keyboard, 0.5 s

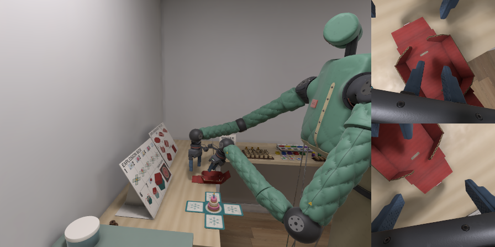R 64 524 1114, -1 99 -12, -50 -11 -86, 104. L 168 525 1086, -35 87 34, 73 3 68, 30. Base. Camera 1457, 0 20 98, 100 0 0

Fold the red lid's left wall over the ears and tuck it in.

R> a4 f23 s7 i6 q22 L> d4 f5 w7 i5 q35 j8
